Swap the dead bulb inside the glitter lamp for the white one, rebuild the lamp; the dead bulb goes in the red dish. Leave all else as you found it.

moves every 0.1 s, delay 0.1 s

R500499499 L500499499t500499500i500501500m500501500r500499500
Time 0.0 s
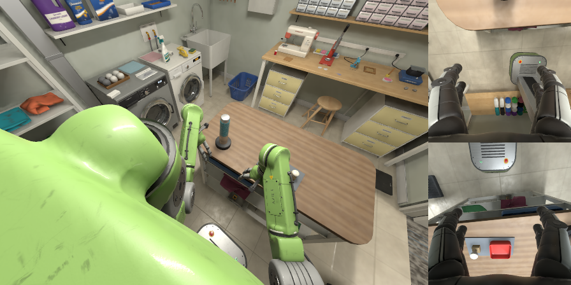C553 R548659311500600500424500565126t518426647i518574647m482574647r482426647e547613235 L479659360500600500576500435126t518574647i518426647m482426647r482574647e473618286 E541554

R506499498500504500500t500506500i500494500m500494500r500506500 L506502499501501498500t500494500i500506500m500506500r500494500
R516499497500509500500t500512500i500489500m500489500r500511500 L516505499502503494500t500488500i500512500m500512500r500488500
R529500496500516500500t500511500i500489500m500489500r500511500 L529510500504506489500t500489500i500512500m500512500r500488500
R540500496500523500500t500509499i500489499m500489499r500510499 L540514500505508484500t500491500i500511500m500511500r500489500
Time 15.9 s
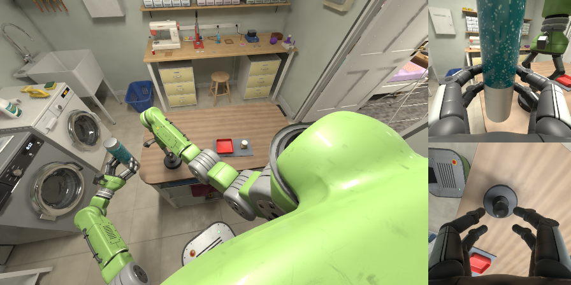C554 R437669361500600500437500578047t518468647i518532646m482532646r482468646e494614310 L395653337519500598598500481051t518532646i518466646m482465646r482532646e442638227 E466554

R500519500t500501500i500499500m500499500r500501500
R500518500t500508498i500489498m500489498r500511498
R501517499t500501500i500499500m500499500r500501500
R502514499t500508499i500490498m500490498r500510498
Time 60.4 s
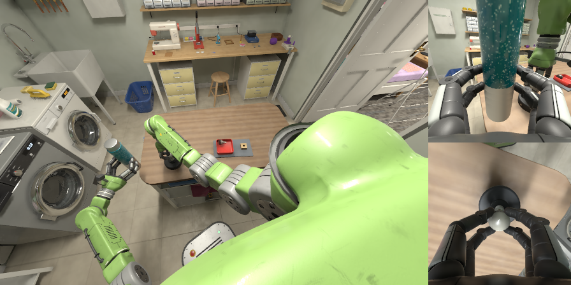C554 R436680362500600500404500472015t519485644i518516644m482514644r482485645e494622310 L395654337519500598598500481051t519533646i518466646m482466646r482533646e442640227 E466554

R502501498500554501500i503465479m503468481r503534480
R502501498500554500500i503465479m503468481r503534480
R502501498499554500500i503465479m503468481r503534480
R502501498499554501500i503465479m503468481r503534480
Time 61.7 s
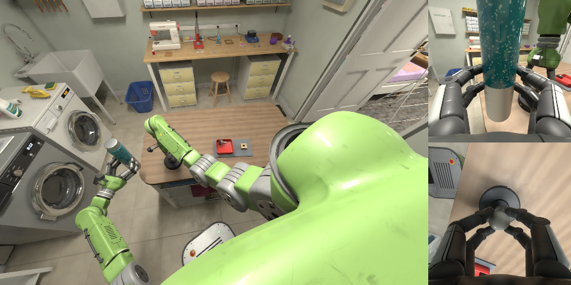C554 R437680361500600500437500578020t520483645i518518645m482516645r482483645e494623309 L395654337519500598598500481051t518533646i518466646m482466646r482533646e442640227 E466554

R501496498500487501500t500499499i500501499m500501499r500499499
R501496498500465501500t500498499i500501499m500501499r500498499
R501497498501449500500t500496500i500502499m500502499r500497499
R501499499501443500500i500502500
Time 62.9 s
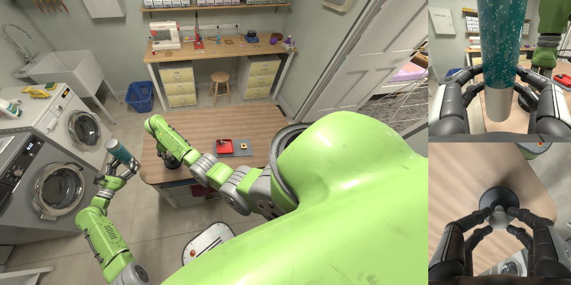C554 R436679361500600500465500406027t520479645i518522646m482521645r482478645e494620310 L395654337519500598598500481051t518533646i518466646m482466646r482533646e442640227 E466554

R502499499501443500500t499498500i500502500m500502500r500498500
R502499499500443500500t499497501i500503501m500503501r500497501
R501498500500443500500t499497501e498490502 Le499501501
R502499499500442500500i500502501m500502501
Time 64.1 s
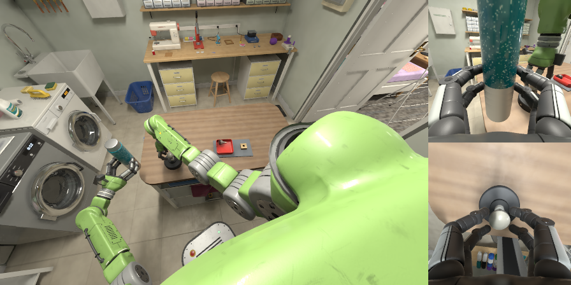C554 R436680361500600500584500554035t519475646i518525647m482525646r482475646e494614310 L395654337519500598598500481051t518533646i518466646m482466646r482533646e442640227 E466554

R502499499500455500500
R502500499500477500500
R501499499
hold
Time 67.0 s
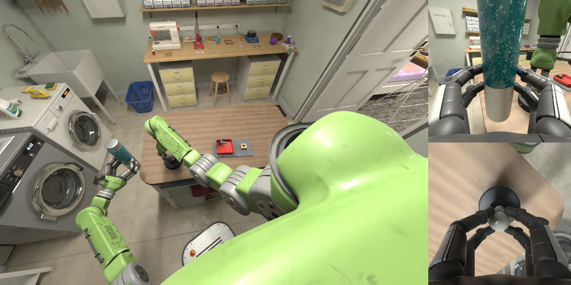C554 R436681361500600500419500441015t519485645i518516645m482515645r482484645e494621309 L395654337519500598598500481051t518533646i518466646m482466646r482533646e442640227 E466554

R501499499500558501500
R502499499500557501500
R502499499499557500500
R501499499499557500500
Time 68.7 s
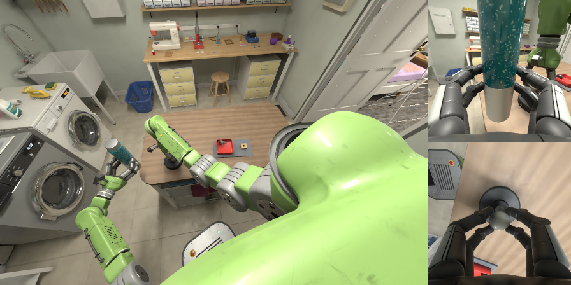C554 R436680361500600500431500572021t520482645i518519646m482518646r482481646e494623309 L395654337519500598598500481051t518533646i518466646m482466646r482533646e442640227 E466554

R501498499500445500500t499492501i500507500m500507500r500494500
R501499499501443500500m500508500r500494500
R502500499500442500500t500497501m500504501r500497501
R502500499500442500500i500501500
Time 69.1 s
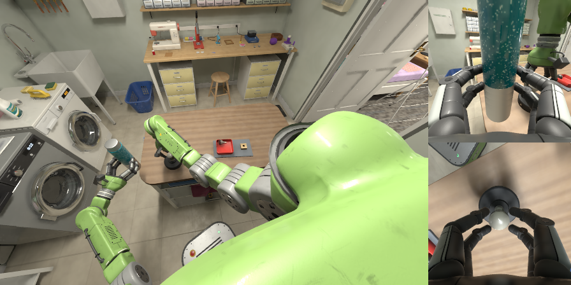C554 R436680361500600500400500499035t519475646i518525646m482526646r482475646e494622310 L395654337519500598598500481051t518533646i518466646m482466646r482533646e442640227 E466554

R502499500500443500500
R502499499500443500500
R501498499500443500500
R502499498500442500500
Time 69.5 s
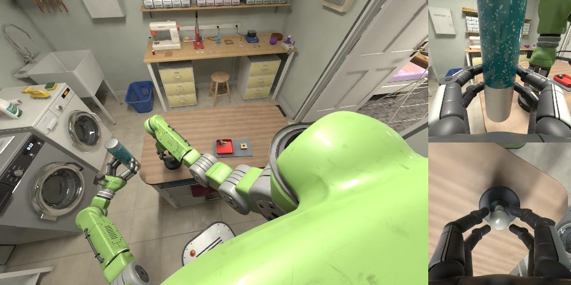C554 R436680361500600500433500426035t519475646i518526646m482526647r482475647e494621310 L395654337519500598598500481051t518533646i518466646m482466646r482533646e442640227 E466554

R501499499500442500500
R501499499500443500500
R501499499501443500500
R502499499501442500500
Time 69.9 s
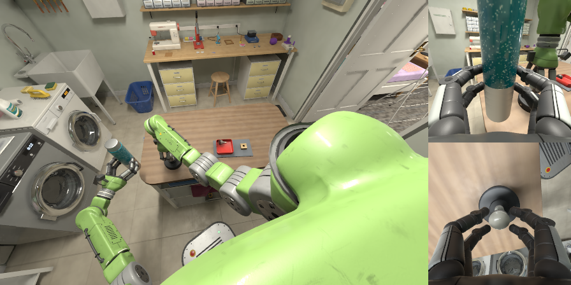C554 R436680361500600500511500401035t519475646i518526646m482526647r482475647e494620310 L395654337519500598598500481051t518533646i518466646m482466646r482533646e442640227 E466554

R502499499500442500500
R501499499500443500500e499491502 Le499501501
R501499499500443500500
R502499499500443500500
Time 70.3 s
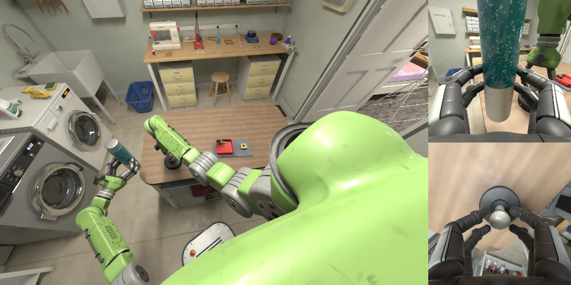C554 R436681361500600500581500441035t519475646i518526646m482526647r482475647e494617310 L395654337519500598598500481051t518533646i518466646m482466646r482533646e442641227 E466554

R502499500500442501500
R501499499500442501500 Lt501473491i499540484m499540484r499459482
R501499499500442500500 Li499540484m499540484r499459482
R502499499501443500500 Li499540484m499540484r499459482
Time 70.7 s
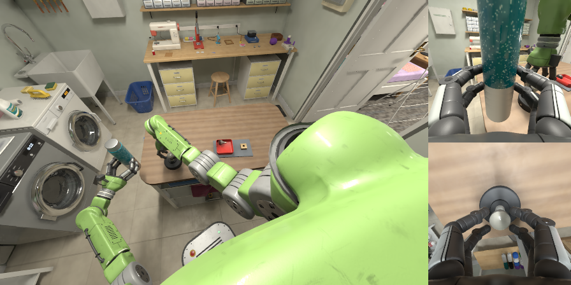C554 R436681361500600500598500521035t519475646i518526646m482526647r482475647e494615310 L395654337519500598598500481051t519533646i518466646m482466646r482532646e442641227 E466554

R502498499501443500500 Li499540484m499541484r499460483
R502499499500446500500 Li499540484m499541484r499460483
R501499499500466500500 Li499540484m499541484r499460483
R501499499500487500500 Li499540484m499541484r499460483
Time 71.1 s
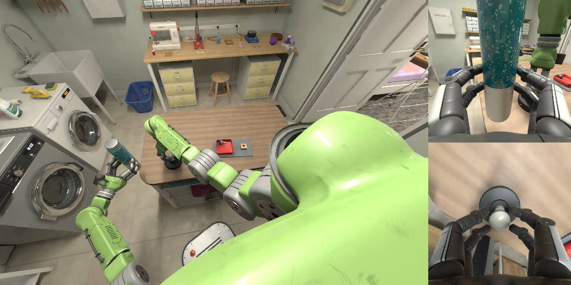C554 R436680361500600500561500579035t519475646i518526646m482526647r482475647e494613310 L395654337519500598598500481051t519533646i518466646m482466646r482532646e442641227 E466554

Li499540484m499541484r499460483
Li499540484m499541484r499460483
Rt499502500i500498500m500497500r500503500
R502500499t499505500i500492500m500495500r500506500
Ri500494500m500495500
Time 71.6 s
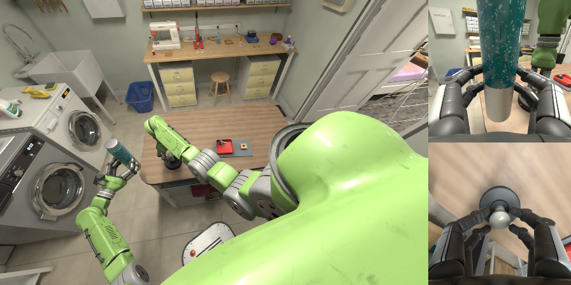C554 R436681361500600500560500580031t518477646i518523646m482523647r482477647e494613310 L395654337519500598598500481051t519533646i518466646m482466646r482532646e442641227 E466554

Rt500505500m500494500r500506500
Rt500505500i500496500m500495500r500505500
R501500499500503501500t500506498i500490497m500490497r500510497
R501500499500509501500t500513494i500479492m500480491r500520491
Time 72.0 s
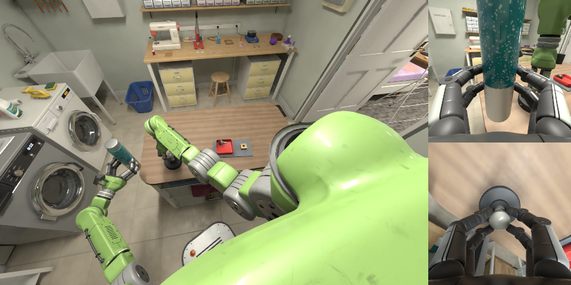C554 R436681361500600500561500579021t518482647i518519646m482519647r482482647e494614310 L395654337519500598598500481051t519533646i518466646m482466646r482532646e442641227 E466554

R501500499500527500500t500517492i500474488m500474487r500525487
R501500499500546500500t500515493i500477489m500477489r500523489
R501500499500556500500t500517493i500475488m500475488r500525488
R501500499500557500500t500520490i500469484m500470484r500530484
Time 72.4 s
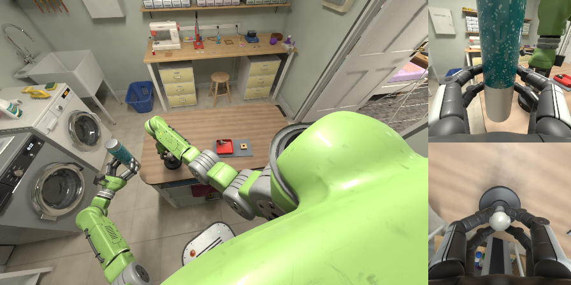C554 R436681361500600500594500534017t519484645i518516645m482516645r482485645e494615309 L395654337519500598598500481051t519533646i518466646m482466646r482532646e442641227 E466554

R501500499500557500500t500523488i500466480m500466480r500534480
R502500499500557500500t499523488i500465480m500465480
R501500499500558500500t499522489m500467481
R501499499500558500500m500467481r500534480
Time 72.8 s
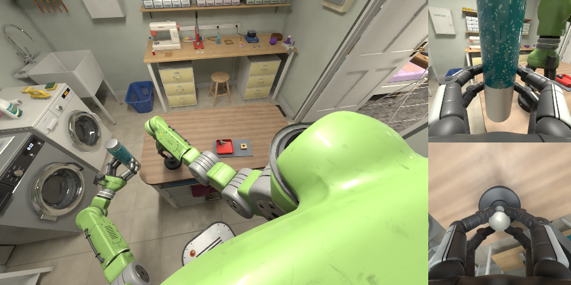C554 R436682361500600500589500454015t519485645i518516645m482515645r482485645e494618310 L395654337519500598598500481051t519533646i518466646m482466646r482532646e442641227 E466554

R501499499500558501500
R501500499500557501500
R502500499500557500500
R501499499499557500500
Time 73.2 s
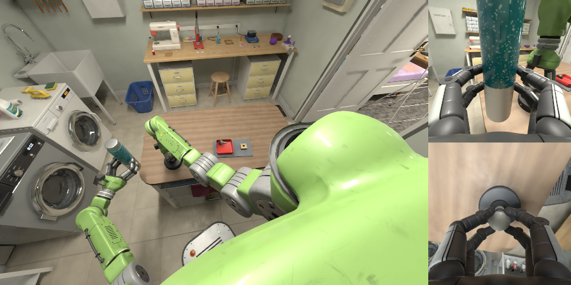C554 R436682361500600500526500403014t519485645i518515645m482515645r482485645e494620309 L395654337519500598598500481051t519533646i518466646m482466646r482532646e442641227 E466554

R501500499499558500500
R501500499500558500500
R502499499500558500500
R502499499500557501500i501467481m501468482
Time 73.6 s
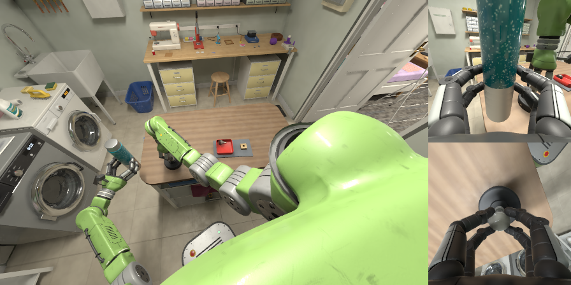C554 R436682361500600500445500416014t519485645i518515645m482515645r482485645e494621310 L395654337519500598598500481051t519533646i518466646m482466646r482532646e442641227 E466554

R501500499500558501500
R501500499500558500500
R502499499500557500500
R501500499500557500500
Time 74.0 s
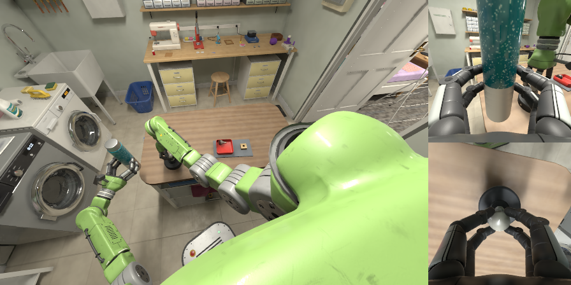C554 R436682361500600500401500484014t519485645i518516645m482515645r482485645e494622310 L395654337519500598598500481051t519533646i518466646m482466646r482532646e442641227 E466554

R501500499500558501500
R501499498500558501500
R501500499500558501500
R501500499500553500500t498521489i501467481m501468482r501533481
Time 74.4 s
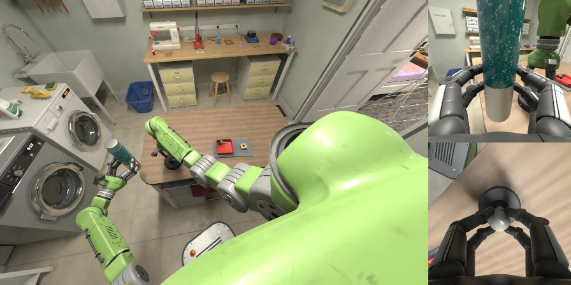C554 R436682361500600500422500563014t519485645i518515645m482515645r482485645e494623310 L395654337519500598598500481051t519533646i518466646m482466646r482532646e442641227 E466554

R501499499500534500500
Ri501467481m501468482r501533481
R501499499500502501500i501466481m501467481r501534480
Rt499522489i501466481m501467481r501534480
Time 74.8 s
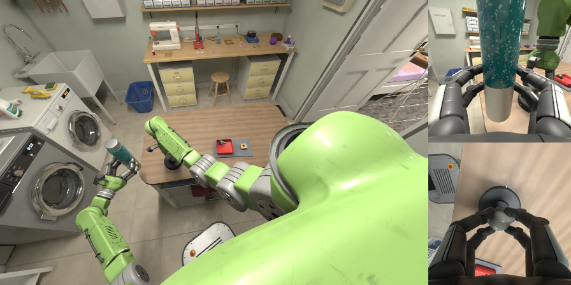C554 R436682361500600500445500583015t519485645i518515645m482515645r482485645e494623310 L395654337519500598598500481051t519533646i518466646m482466646r482532646e442641227 E466554

Ri501466480m501467481r501534480
R501499499500500500500t499517492i501473486m501474487r501527486
R501498499t500506498i500490497m500491497r500510497
R501496499t500499500i500500501m500501500r500500501
Rt500499500i500501500m500501500r500499500
R501497499500497500500t499499499i500501499m500501499r500499499
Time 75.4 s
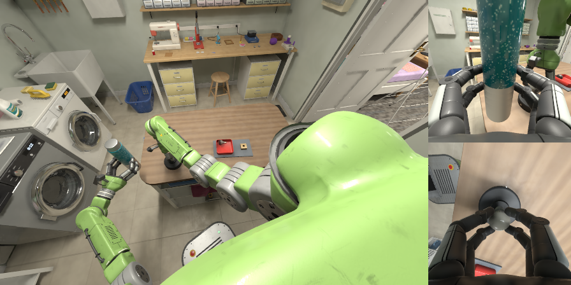C554 R436681361500600500445500583018t520483645i518517646m482517646r482483646e494623310 L395654337519500598598500481051t519533646i518466646m482466646r482532646e442641227 E466554

R501497499500478500500t499498499i500501499m500501499r500499499
R501497499501458500500t499495500i500504500m500505500r500495500
R502498498501448500500t500493501i500506501m500507501r500494500
R502499499500447500500t500493502m500508501r500493500
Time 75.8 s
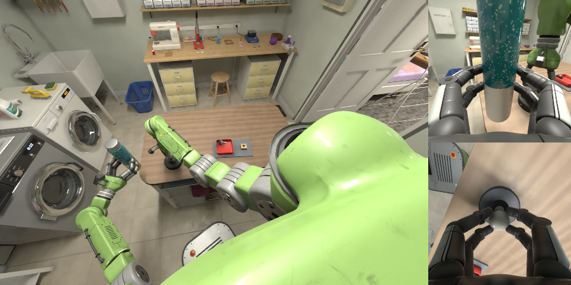C554 R436681361500600500417500555025t519479645i518520645m482520645r482479646e494623309 L395654337519500598598500481051t519533646i518466646m482466646r482532646e442641227 E466554

R502500499500446500500t500497501m500504501r500496500
R501499500500446500500r500499501
R501500499500446500500i500501500
R501499499500446500500
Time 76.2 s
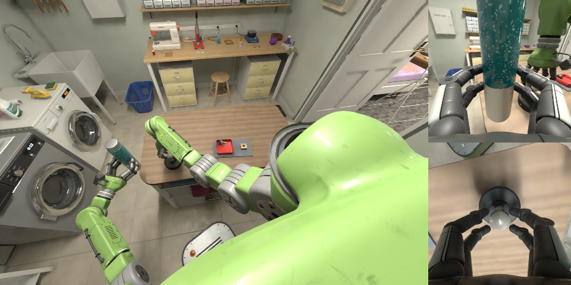C554 R436681361500600500402500480034t519475646i518524646m482526646r482474646e494622310 L395654337519500598598500481051t519533646i518466646m482466646r482532646e442641227 E466554

R502499498500446500500
R501498499500446500500
R502499499500446500500
R501499500501446500500
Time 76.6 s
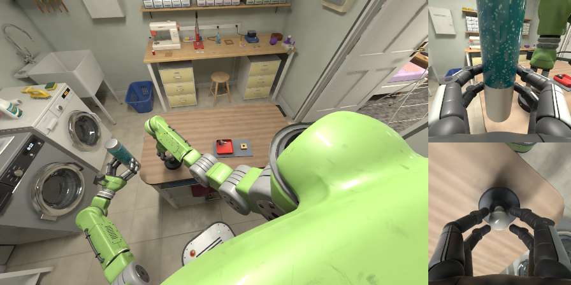C554 R436681361500600500445500417034t519475646i518525646m482526646r482475647e494621310 L395654337519500598598500481051t519533646i518466646m482466646r482532646e442641227 E466554

R502500499501446500500
R501499499500446500500
R502499499500446500500
R501498499500446500500
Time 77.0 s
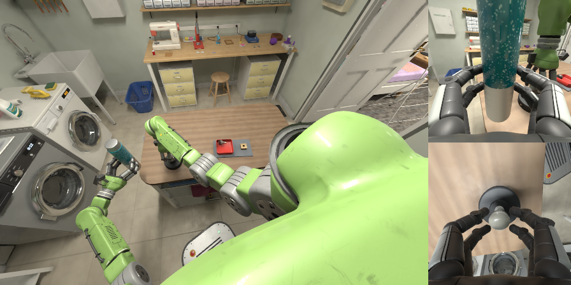C554 R436681361500600500520500402034t519475646i518525646m482526646r482475647e494620310 L395654337519500598598500481051t519533646i518466646m482466646r482532646e442641227 E466554

R502499499500446500500
R501499499500446500500
R502499499500446501500
R501499499500446501500
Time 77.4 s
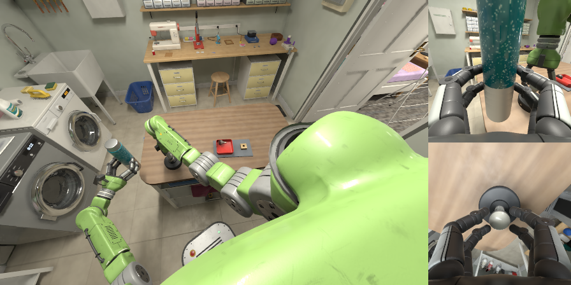C554 R436681361500600500583500445034t519475646i518525646m482526646r482475647e494618310 L395654337519500598598500481051t519533646i518466646m482466646r482532646e442641227 E466554

R502499499501446500500
R501499499501450500500
R501499499500468500500
R502499499500487500500
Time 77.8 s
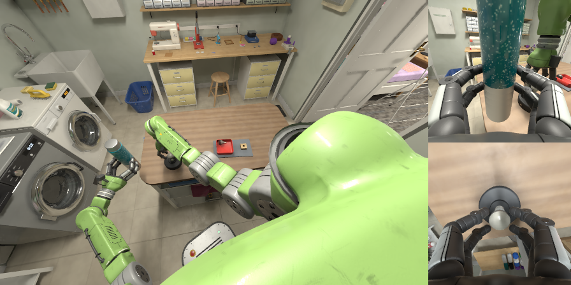C554 R436681361500600500599500514034t519475646i518525646m482526646r482475647e494616310 L395654337519500598598500481051t519533646i518466646m482466646r482532646e442641227 E466554

hold
hold
R501499500t500502500i500498500m500498500r500503499
R501500500t500507500i500492500m500492500r500506499
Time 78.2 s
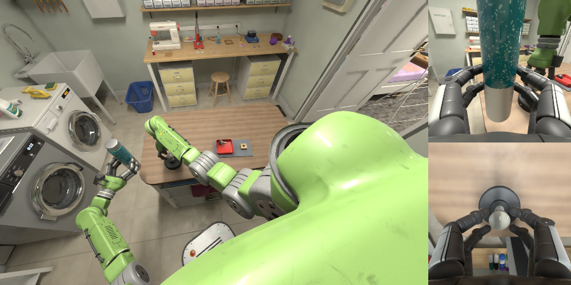C554 R436681361500600500598500520034t519475646i518525646m482526646r482475647e494616310 L395654337519500598598500481051t519533646i518466646m482466646r482532646e442641227 E466554

Rt500510500i500490500m500489500r500505500
R502500499500501501500t500504500i500496500m500495500r500504500
R502499499500503501500t500504500i500496500r500504500
R501499499500509500500t500499500i500501500m500501500r500505500
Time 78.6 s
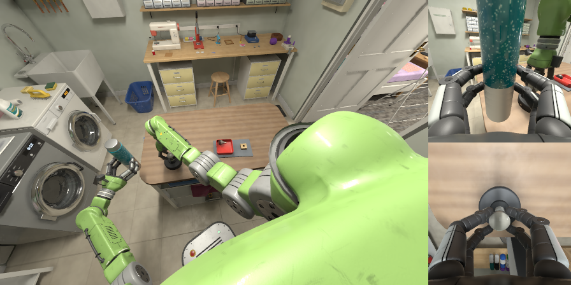C554 R436681361499600500598501518021t519482647i518518647m482519647r482480646e495617310 L395654337519500598598500481051t519533646i518466646m482466646r482532646e442641227 E466554

R501500499500526500500t500505499i500493498m500492498r500507498
R501501499500544500500t500515494i500477490m500475490r500521491
R502501499500554500500t500525487i500464480m500463480r500534481
R502501499500556500500t500526486i500462477m500462477r500537478
